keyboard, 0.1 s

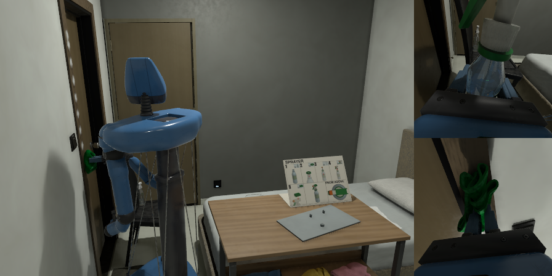R -751 625 1791, -95 -1 -31, 31 -1 -95, 13. L -617 1103 1893, 11 18 98, 99 0 -11, 56. Base. Camera 1735, -1 27 96, 100 2 0

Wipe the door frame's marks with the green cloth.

R> a2 w1 x5 L> x11
